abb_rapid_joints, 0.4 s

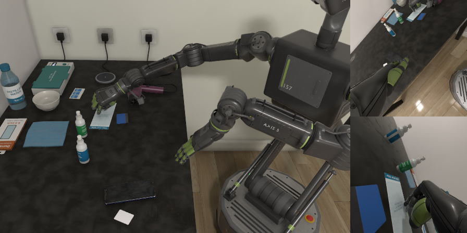R joints 35 63 -36 64 47 -24 -4, 590 -616 17, 32 -42 -85, 95 10 31, 0, tips 21 44 80, 18 46 124, 6 43 75, -10 40 67, -22 38 60. L joints 89 10 -76 73 85 -85 10, 509 -29 163, -24 25 -94, -56 76 34, 28, tips 55 -104 74, 26 -141 101, 4 -153 102, -17 -145 97, -40 -122 85. Torso joints 304. Camera 1026 374 811, -53 -59 -61, -76 65 3
T_ROB_R: MoveAbsJ [35.1,62.9,-36.1,64.5,46.7,-24.1,-4.0], vmax, fine, tool0;
T_ROB_R: g_MoveTo 0.0;
T_ROB_R: Set_thumb [21.0,43.7,80.4];
T_ROB_R: Set_index [17.7,46.1,124.0];
T_ROB_R: Set_middle [5.9,43.4,74.6];
T_ROB_R: Set_ring [-9.5,39.8,66.5];
T_ROB_R: Set_little [-22.2,38.3,59.7];
T_ROB_L: MoveAbsJ [88.7,10.4,-76.1,73.2,84.5,-85.3,9.6], vmax, fine, tool0;
T_ROB_L: g_MoveTo 28.1;
T_ROB_L: Set_thumb [55.1,-103.8,74.2];
T_ROB_L: Set_index [26.3,-140.8,100.5];
T_ROB_L: Set_middle [4.4,-153.0,101.9];
T_ROB_L: Set_ring [-17.3,-145.3,97.2];
T_ROB_L: Set_little [-39.8,-122.5,85.0];
Set_torso [304.4];

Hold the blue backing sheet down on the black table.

T_ROB_R: MoveAbsJ [34.3,62.4,-35.7,64.3,45.0,-23.4,-3.0], vmax, fine, tool0;
T_ROB_R: Set_thumb [21.0,43.9,80.3];
T_ROB_R: Set_index [17.3,48.0,124.2];
T_ROB_R: Set_middle [6.0,43.4,75.0];
T_ROB_R: Set_ring [-9.5,39.8,66.4];
T_ROB_R: Set_little [-22.2,38.3,59.6];
T_ROB_L: g_MoveTo 28.0;
T_ROB_L: Set_thumb [55.4,-103.7,74.6];
T_ROB_L: Set_index [26.3,-142.6,97.7];
T_ROB_L: Set_middle [4.4,-153.9,102.1];
T_ROB_L: Set_ring [-17.4,-144.8,97.9];
T_ROB_L: Set_little [-39.9,-122.5,85.0];
